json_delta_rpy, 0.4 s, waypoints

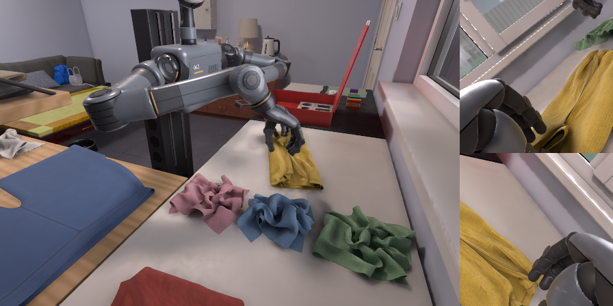R 542 -245 878, 0 1 -100, 86 51 1, 35, tips 16 21 124, 26 72 125, 6 73 124, -15 73 121. L 459 6 811, 41 -10 -91, -89 19 -42, 18, tips 17 -30 123, 25 -64 125, 6 -64 125, -14 -64 121. Base. Camera 726 -876 1199, -43 77 -47, 87 49 0

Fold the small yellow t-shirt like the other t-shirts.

{"right": {"position": {"x": 0.0, "y": 0.1, "z": -0.1}, "grip": 0.37, "thumb": {"thumb_x": 0.1, "thumb_y": -0.3, "thumb_z": 0.0}, "index": {"index_x": -0.2, "index_y": 0.1, "index_z": 0.0}, "middle": {"middle_x": 0.0, "middle_y": 0.1, "middle_z": 0.0}, "ring": {"ring_x": 0.2, "ring_y": 0.1, "ring_z": 0.0}}, "left": {"position": {"x": 7.2, "y": -2.4, "z": -16.6}, "rotation": {"roll": 0.0, "pitch": 0.1, "yaw": 0.0}, "thumb": {"thumb_x": -0.2, "thumb_y": 0.1, "thumb_z": 0.6}, "index": {"index_x": -0.3, "index_y": 0.4, "index_z": 0.3}, "middle": {"middle_x": 0.0, "middle_y": 1.0, "middle_z": -0.9}, "ring": {"ring_x": -0.3, "ring_y": 0.1, "ring_z": 0.0}}, "base": {"forward": 0.1, "left": 0.0, "turn_left": 0.0}}
